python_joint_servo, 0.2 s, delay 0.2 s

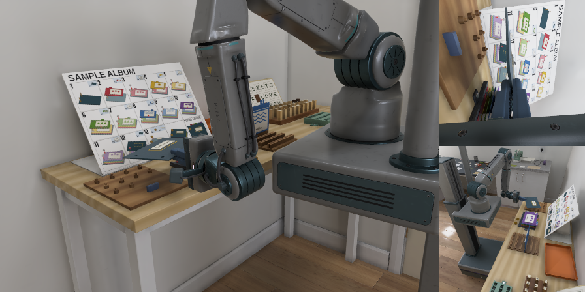R joints -68 58 2 129 -97 90 96, 391 261 89, 97 -25 -4, 5 1 100, 2. Torso joints 511. Base. Camera -169 797 338, 60 -74 -29, -78 -62 -4
arm.servo_j([-1.180, 1.009, 0.042, 2.255, -1.686, 1.575, 1.669])
arm.gripper.move(0.002)
torso.move(0.511)
base.move(0.000, 0.000, 0.000)

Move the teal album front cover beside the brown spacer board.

arm.servo_j([-1.252, 1.097, 0.041, 2.133, -1.776, 1.607, 1.645])
arm.gripper.move(0.000)
base.move(0.000, 0.000, -0.001)
